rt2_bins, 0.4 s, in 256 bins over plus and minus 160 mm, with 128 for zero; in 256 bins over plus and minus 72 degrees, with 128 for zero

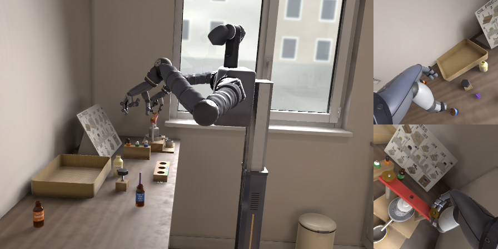R 437 -539 219, -1 1 -100, 99 11 -1, 20, tips 13 29 124, 24 63 126, 6 63 125, -10 43 56, -22 42 51. L 469 291 375, 0 0 -100, -100 0 0, 73, tips 15 -3 125, 24 -91 126, 7 -91 125, -10 -40 66, -22 -39 59. Base. Camera 298 1838 682, -3 -98 -22, -100 1 6

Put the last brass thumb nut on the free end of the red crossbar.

0 128 128 128 128 128 70 242 128 128 128 128 128 128 128 128 128 128 128 128 128 128 128 128 128 128 128 128 128 60 128 128 128 128 128 128 128 128 128 128 128 128 128 128 128 128 128 128
